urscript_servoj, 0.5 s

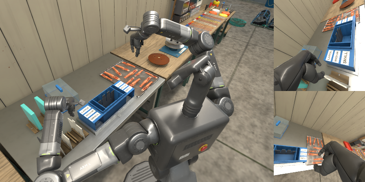R joints 128 7 -78 80 -92 102 -107, 432 51 1309, 0 0 -100, 100 0 0, 19, tips 15 23 124, 15 71 125, 7 44 75, -10 40 66, -21 39 59. L joints -24 73 44 118 84 -73 2, 372 431 1034, 3 -4 -100, -96 26 -4, 10, tips 15 -29 124, 15 -64 125, 7 -43 74, -10 -41 66, -22 -40 59. Torso joints 314. Base. Camera -274 393 1753, 65 -35 -68, -41 -91 7
servoj([2.2362, 0.1220, -1.3669, 1.3943, -1.6099, 1.7719, -1.8739]) # right
rq_move(204) # right
set_thumb([0.015, 0.023, 0.124]) # right
set_index([0.015, 0.071, 0.125]) # right
set_middle([0.007, 0.044, 0.075]) # right
set_ring([-0.010, 0.040, 0.066]) # right
set_little([-0.021, 0.039, 0.059]) # right
servoj([-0.4159, 1.2738, 0.7613, 2.0549, 1.4723, -1.2739, 0.0369]) # left
rq_move(228) # left
set_thumb([0.015, -0.029, 0.124]) # left
set_index([0.015, -0.064, 0.125]) # left
set_middle([0.007, -0.043, 0.074]) # left
set_ring([-0.010, -0.041, 0.066]) # left
set_little([-0.022, -0.040, 0.059]) # left
set_torso([0.314])
set_base([0.000, 0.000, 0.0000])

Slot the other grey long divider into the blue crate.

servoj([2.2378, 0.1212, -1.3664, 1.3926, -1.6095, 1.7729, -1.8750]) # right
set_thumb([0.015, 0.023, 0.125]) # right
servoj([-0.3941, 1.2167, 0.9029, 1.7510, 1.7471, -1.5564, -0.6535]) # left
rq_move(229) # left
set_index([0.015, -0.065, 0.125]) # left
set_middle([0.006, -0.043, 0.074]) # left
set_little([-0.021, -0.040, 0.058]) # left
set_base([0.000, 0.000, 0.0003])
